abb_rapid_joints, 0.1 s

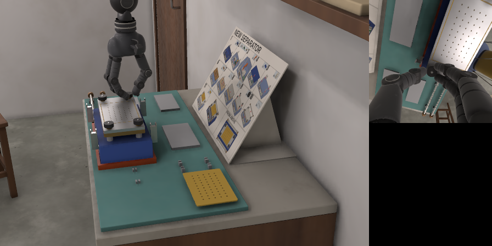R joints 131 7 -117 106 -58 34 -9, 656 122 134, -1 0 -100, -95 -32 1, 17, tips 0 -20 177, 15 18 178, -15 20 178. Torso joints 525. Base. Camera 577 -1286 650, 15 90 -41, 98 -18 -2
MoveAbsJ [130.8,6.6,-116.6,105.9,-58.4,33.6,-9.4], vmax, fine, tool0;
g_MoveTo 16.9;
Set_thumb [0.0,-20.4,176.6];
Set_index [15.2,17.5,177.5];
Set_middle [-15.2,20.4,178.3];
Set_torso [525.3];
Set_base [0.0,0.0,0.0];

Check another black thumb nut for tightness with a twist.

MoveAbsJ [130.8,6.6,-116.5,105.8,-58.4,33.6,-9.1], vmax, fine, tool0;
g_MoveTo 27.4;
Set_thumb [0.0,-27.4,176.6];
Set_index [15.2,25.5,177.5];
Set_middle [-15.2,26.5,178.3];
